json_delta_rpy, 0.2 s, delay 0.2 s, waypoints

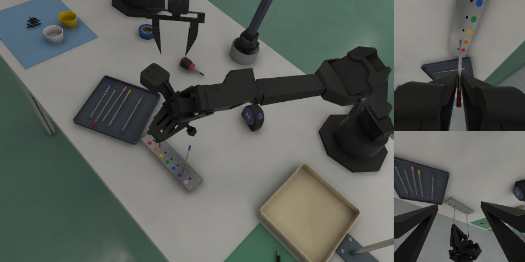R 312 -77 166, 40 36 -84, -68 73 0, 66. L 493 43 128, 3 -49 -87, 100 6 0, 3. Camera 785 295 713, -48 -25 -84, -63 77 14

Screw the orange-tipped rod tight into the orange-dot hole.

{"right": {"position": {"x": 0.0, "y": 0.0, "z": -0.4}, "rotation": {"roll": -0.3, "pitch": 0.1, "yaw": 0.1}}, "left": {"position": {"x": -1.1, "y": 0.5, "z": 0.2}, "rotation": {"roll": -1.0, "pitch": 0.1, "yaw": -22.3}, "grip": 0.00}}
